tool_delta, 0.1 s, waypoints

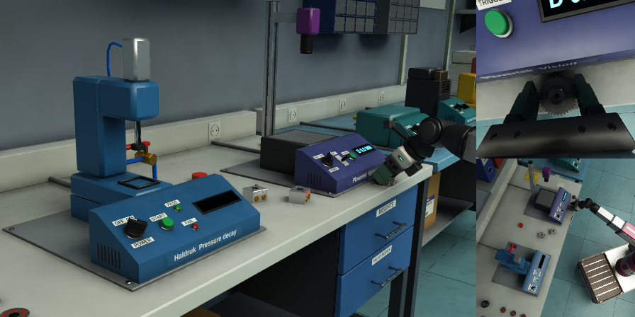R 406 376 1402, -54 73 42, 62 0 78, 55. Camera 395, 1 24 97, 100 -2 0

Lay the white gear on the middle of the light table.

R514501486500500499490
